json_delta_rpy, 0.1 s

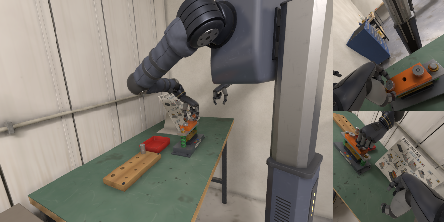R 361 -301 1013, 0 0 -100, 77 64 0, 23, tips 15 20 124, 15 73 126, 7 44 74, -10 41 66, -21 39 59. L 371 -40 962, 0 2 -100, 88 48 1, 21, tips 15 -21 124, 15 -72 125, 6 -43 74, -10 -40 66, -21 -39 60. Base. Camera -240 598 1206, 78 -59 -21, -62 -78 -8

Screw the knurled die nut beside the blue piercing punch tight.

{"left": {"rotation": {"roll": 0.1, "pitch": -0.1, "yaw": 10.9}}}
